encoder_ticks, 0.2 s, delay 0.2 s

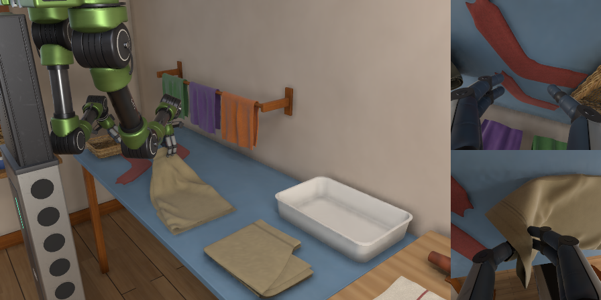R joints -43 20 82 25 -78 134, 451 178 148, 0 -10 -100, -1 -100 10, 0, tips 0 -7 141, 12 10 144, -12 10 144. L joints 51 -14 118 -4 -67 -130, 354 478 141, 43 -16 -89, 0 98 -18, 70, tips 0 44 145, 12 -43 147, -12 -43 147. Torso joints 738. Base. Camera -294 -1265 811, 54 75 -38, 80 -60 -3
1554,2279,2983,2327,1159,3571,0,0,-7,141,12,10,144,-12,10,144,2633,1884,3395,2004,1286,570,70,0,44,145,12,-43,147,-12,-43,147,738,0,0,2048

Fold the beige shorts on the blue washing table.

1635,2188,3159,2416,1131,3559,0,0,11,130,12,-6,136,-12,-6,137,2633,1884,3395,2004,1286,570,71,0,44,145,12,-44,147,-12,-42,147,738,0,0,2048
